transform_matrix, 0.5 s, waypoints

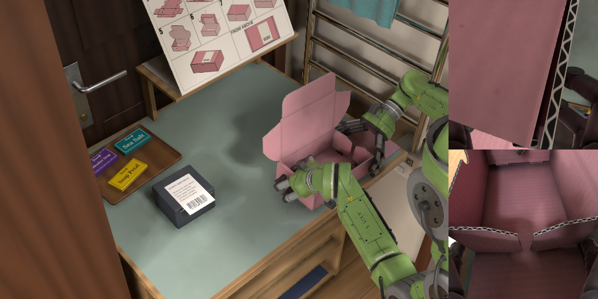R 517 -125 32, 4 87 -50, 100 -5 0, 126, tips 18 -83 141, 18 84 141, -18 79 144, -18 -81 143. L 547 67 48, 71 -17 -69, 0 97 -24, 29, tips 19 25 131, 18 -20 129, -18 -16 127, -18 18 129. Base. Camera -138 783 1140, 57 -42 -71, -62 -78 -4
right matrix: 0.024 0.999 0.043 0.517 0.495 -0.049 0.867 -0.125 0.869 0.001 -0.496 0.032; gripper: 0.126; thumb: 0.018 -0.083 0.141; index: 0.018 0.084 0.141; middle: -0.018 0.079 0.144; ring: -0.018 -0.081 0.143
left matrix: -0.708 0.002 0.706 0.547 -0.169 0.970 -0.172 0.067 -0.686 -0.241 -0.687 0.048; gripper: 0.029; thumb: 0.019 0.025 0.131; index: 0.018 -0.020 0.129; middle: -0.018 -0.016 0.127; ring: -0.018 0.018 0.129
base: 0.000 0.000 0.000

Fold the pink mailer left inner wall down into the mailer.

right matrix: 0.023 0.999 0.044 0.518 0.497 -0.049 0.867 -0.124 0.868 0.001 -0.497 0.032; gripper: 0.125; thumb: 0.018 -0.081 0.143; index: 0.018 0.079 0.144; middle: -0.018 0.079 0.143; ring: -0.018 -0.080 0.143
left matrix: -0.707 -0.002 0.707 0.548 -0.037 0.999 -0.035 0.064 -0.706 -0.051 -0.706 0.032; gripper: 0.028; thumb: 0.019 0.022 0.127; index: 0.018 -0.022 0.127; middle: -0.018 -0.017 0.127; ring: -0.018 0.021 0.128
base: -0.001 0.001 -0.001
